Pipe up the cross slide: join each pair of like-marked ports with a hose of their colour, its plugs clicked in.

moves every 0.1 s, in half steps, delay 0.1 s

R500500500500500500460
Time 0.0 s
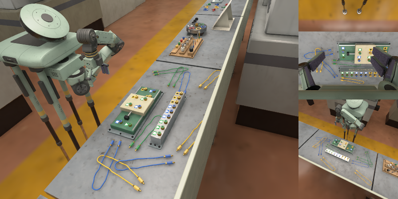C539 R419649479500600500542500591120e433632556

R500500500497490501460
R503502499497476501460
R503504499495466502460
R503504499495460502460
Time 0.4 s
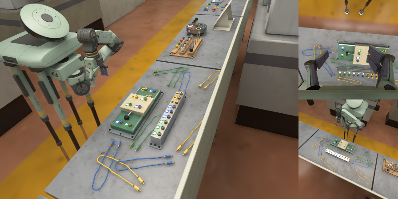C539 R419649479499600498528502596097e431631559

R504504500494460503460
R505504498494462503460
R505504496494462503460e487498516
R505504496495462504460
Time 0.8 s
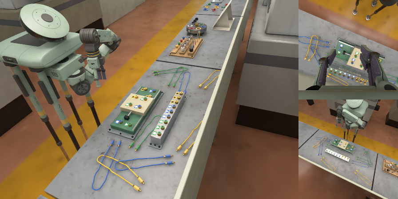C539 R420650478498600493499507600060e427630563

R505506496495462504464e494502512
R505506496495462504500e502508510
R507508495495462506500e517520502
R508508493495462506500e529528497
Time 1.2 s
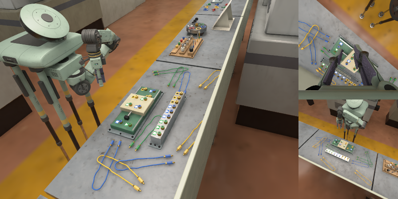C539 R421651477497599489474510596028e427630564

R509508491495462506500e522522498
R507508490495462506500e505510503
R507508490495462506500e509514500
R508508489496462507500e506510501
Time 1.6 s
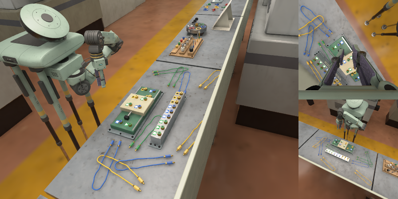C539 R423653475496599485447511584024e430634564

R509510487496464507500e509510500
R509510487495462509500e513514498
R510510485495462509500e509510500
R513510484495462509500e513514498
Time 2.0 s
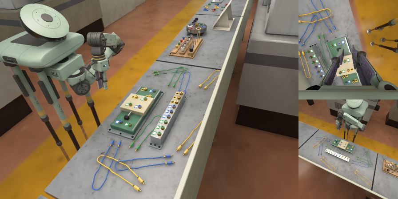C539 R425655473495598480426509566024e433637564

R512510481495462509500e512514495
R512510481495464509500e509512496
R514510482495464509500e514516494
R513510480494462511500e512512495
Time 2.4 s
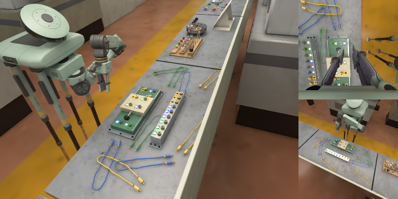C539 R428657469495597476410505543024e435639563

R514512478496464512500e504502497
R516512479496464512500e511510492
R516510477496464512500e514514489
R516512477495462513500e512514490
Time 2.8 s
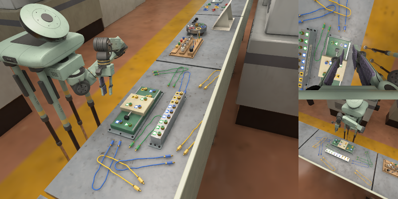C539 R431660464493596472401498517024e437642562

R516512474495462513500e518520487
R515512476496464512500e515516488
R516514474497464514500e515516488
R516514474497464514500e518520487
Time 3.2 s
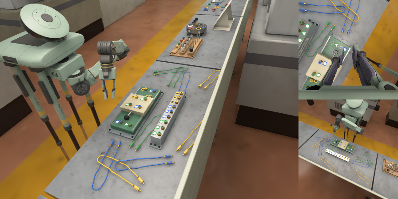C539 R435663458492594467402486486024e441646559

R517514475497464514500e512514490
R518516473497464514500
R516516474497466514500e508510493
R516516474497464514500e518524487
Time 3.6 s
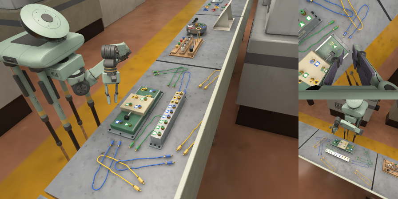C539 R438666452491592463411476461024e443648557

R516518474496464516500
R516518474496466516500
R516518474496464516500
R515518476498466517500
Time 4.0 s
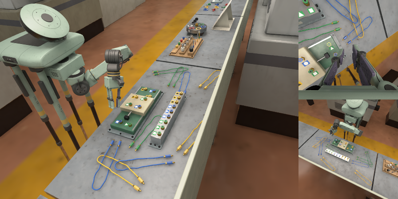C539 R442670447490590458428465440024e445650555

R516520477498466517500
R516520477498466517500
R514522478497466519500
R513522480497466519500
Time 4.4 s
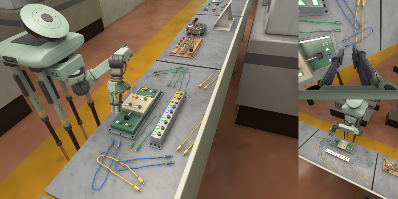C539 R445674442489589455448457427024e445650555

R513524480497466519500
R512524481497466519500
R512526481499466520500
R511526483499468520500e506512497
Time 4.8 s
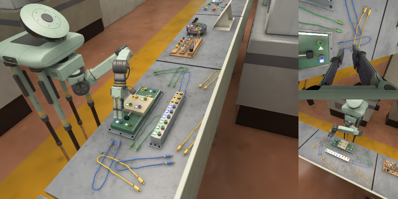C539 R448680438488586451478450417024e445650554

R511528483498466521500e515534497
R510530485498466521500e514534498
R510530485498468521500
R510528485498468521500
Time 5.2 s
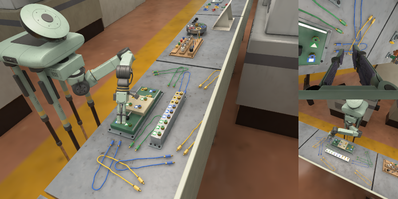C539 R450685435487584447504447415024e447655554

R509528487498468521500
R508528489498468521500
R507528490500468522500
R509528491500470522500
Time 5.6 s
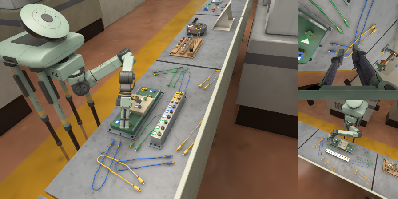C539 R452692431487581443536450421024e448656555

R509528491499470524500
R508530493499468524500
R506528492499468524500
R506526492499470524500
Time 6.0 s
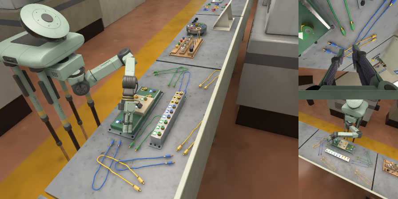C539 R453698430486578439561458432024e447657556

R505526494499470524500
R505526494499472524500
R507530495500478518500
R507538495501488512500
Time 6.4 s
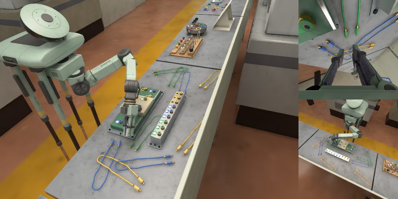C539 R455704428486576436579470447024e448658556

R505532496500496504500
hold
hold
R500504500
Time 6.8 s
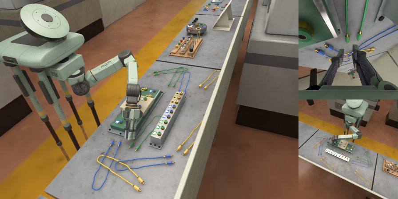C539 R455708428485575436581472448024e448659556

R505524498e506516497
R511544497e510526494
R511544497e508524497
R506532497e505516498
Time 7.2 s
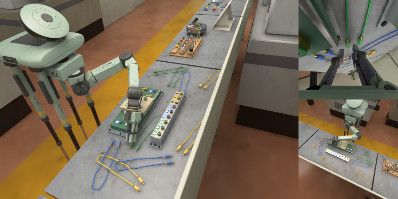C539 R457714427485575436581472448024e449662555

R504520497
R503514499
hold
hold
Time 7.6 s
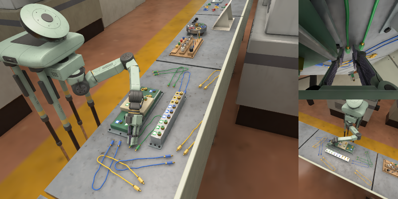C539 R458718427485575436581472448024e450665555

R500500500501500498476
hold
R500500500500500500500
hold
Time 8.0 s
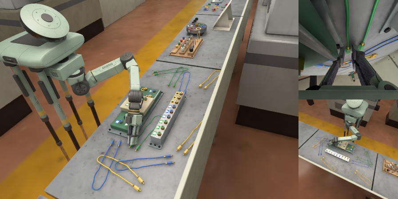C539 R458719427486576436580471448016e450664554

hold
hold
hold
hold
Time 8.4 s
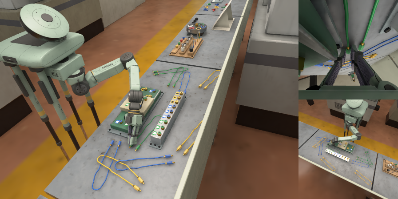C539 R458718427486575436581471448013e450665555

hold
hold
R500476500
R500450500499500497500
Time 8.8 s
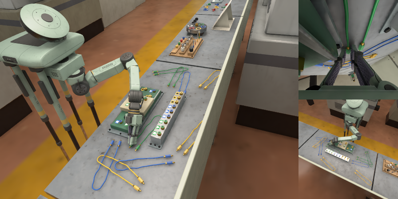C539 R458717427485575436581471448013e450664555

R502430501502504488500
R504418502505508478500
R506416501507512470500e485448490
R510418503509514466500e492470489
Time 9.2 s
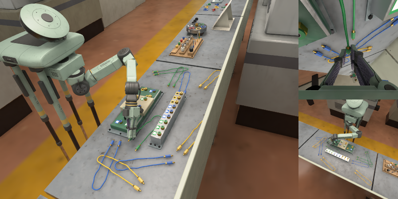C539 R458702427492578438575463444013e448656554

R513424505510514464500e502492488
R519428507510514464500e507502483
R523436508511514465500e505498482
R527442509511514465500e504494479
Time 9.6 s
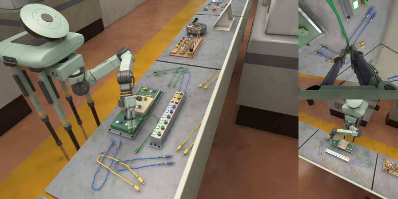C539 R462685429509583445554449433013e447652551

R531450509513514466500e506496480
R535456511513514466500e507502481
R540464514515514467500e507502483
R542472515516514465500e499492488
